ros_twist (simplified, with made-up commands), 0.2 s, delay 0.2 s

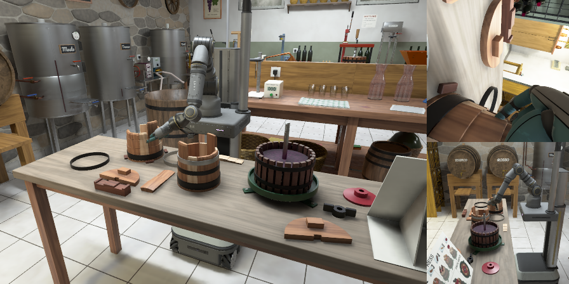R 451 -92 96, -27 -76 -59, 94 -34 0, 32, tips 13 8 104, 13 69 105, 6 37 53. Base. Camera 1378 585 514, -86 -36 -36, -39 92 0

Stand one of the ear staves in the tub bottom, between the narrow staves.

twist: {linear: {x: 0.000, y: 0.000, z: 0.000}, angular: {x: 0.00, y: 0.00, z: 0.00}}
gripper: {position: 0.036}
thumb: {thumb_x: 0.000, thumb_y: -0.010, thumb_z: 0.000}
index: {index_x: 0.000, index_y: 0.014, index_z: 0.000}
middle: {middle_x: 0.000, middle_y: 0.000, middle_z: 0.000}
cmd_vel: {linear: {x: 0.000, y: 0.000}, angular: {z: 0.00}}
